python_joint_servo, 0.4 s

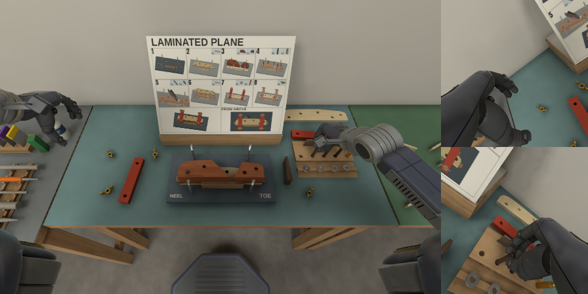R joints 84 58 -101 103 39 -52 29, 480 -320 76, 3 0 -100, 100 0 3, 1, tips 15 40 124, 24 56 126, 6 55 125, -10 40 63, -21 39 57. L joints 89 66 -70 113 64 -81 14, 431 377 242, 0 0 -100, -100 0 0, 67, tips 15 -6 125, 24 -88 125, 7 -88 126, -10 -41 66, -22 -39 60. Torso joints 678. Base. Head 0 57. Camera 102 0 666, 54 0 -84, 0 -100 0
right.servo_j([1.465, 1.015, -1.771, 1.789, 0.676, -0.902, 0.513])
right.gripper.move(0.001)
right.move_thumb(0.015, 0.040, 0.124)
right.move_index(0.024, 0.056, 0.126)
right.move_middle(0.006, 0.055, 0.125)
right.move_ring(-0.010, 0.040, 0.063)
right.move_little(-0.021, 0.039, 0.057)
left.servo_j([1.559, 1.146, -1.218, 1.977, 1.114, -1.412, 0.246])
left.gripper.move(0.067)
left.move_thumb(0.015, -0.006, 0.125)
left.move_index(0.024, -0.088, 0.125)
left.move_middle(0.007, -0.088, 0.126)
left.move_ring(-0.010, -0.041, 0.066)
left.move_little(-0.022, -0.039, 0.060)
torso.move(0.678)
base.move(0.000, 0.000, 0.000)
head.move(0.002, 0.999)

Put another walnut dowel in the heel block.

right.servo_j([1.374, 0.999, -1.733, 1.942, 0.577, -1.085, 0.683])
right.gripper.move(0.000)
right.move_thumb(0.015, 0.044, 0.122)
right.move_index(0.023, 0.052, 0.124)
right.move_middle(0.006, 0.053, 0.124)
right.move_ring(-0.010, 0.041, 0.059)
right.move_little(-0.021, 0.040, 0.054)
left.servo_j([1.560, 1.143, -1.221, 1.976, 1.112, -1.409, 0.244])
left.move_thumb(0.015, -0.005, 0.125)
left.move_middle(0.006, -0.088, 0.126)
left.move_little(-0.021, -0.039, 0.059)
torso.move(0.680)
